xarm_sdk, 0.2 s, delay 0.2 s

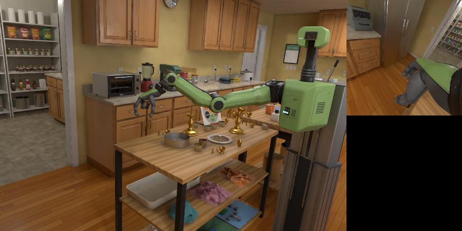R 772 -321 313, 20 23 -95, 75 -66 0, 58, tips 15 10 125, 24 83 125, 7 83 125, -10 40 66. Base. Camera 1173 830 640, -42 -87 -26, -90 43 5
arm.set_servo_cartesian([771.6, -320.9, 312.9, 180.0, -17.8, 48.9])
arm.set_gripper_position(511)
arm.move_thumb(15.1, 10.5, 124.6)
arm.move_index(23.5, 83.2, 125.5)
arm.move_middle(6.6, 83.2, 125.0)
arm.move_ring(-10.1, 40.1, 66.3)
base.move(0.0, 0.0, 0.0)

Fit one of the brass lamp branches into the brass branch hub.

arm.set_servo_cartesian([769.8, -319.6, 313.8, 179.9, -17.9, 49.0])
arm.set_gripper_position(512)
arm.move_thumb(15.0, 10.0, 124.7)
arm.move_index(23.5, 83.4, 125.5)
arm.move_middle(6.6, 82.9, 124.9)
arm.move_ring(-10.1, 39.9, 65.6)
base.move(42.3, -1.8, -5.0)
